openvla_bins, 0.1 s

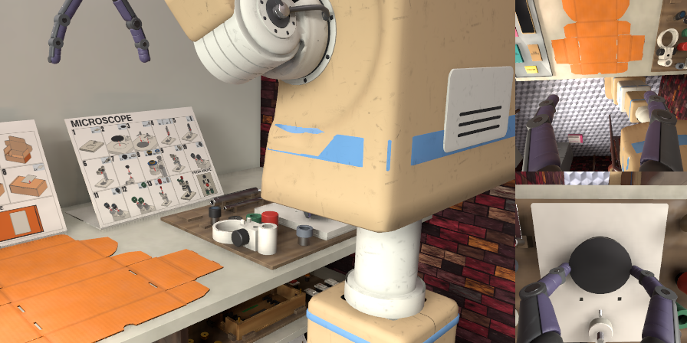R 166 96 1318, 11 99 10, -75 15 -64, 88, tips 0 -54 146, 0 51 146. L -240 -182 783, -1 97 24, 73 -16 67, 126, tips 0 75 146, 0 -74 147. Base. Camera 452, 1 -97 -24

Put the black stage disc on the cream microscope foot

128 128 128 128 128 128 150 128 122 128 128 135 128 128 128 128 128 128 128 255 128 128 128 128 128 128 128 128 128
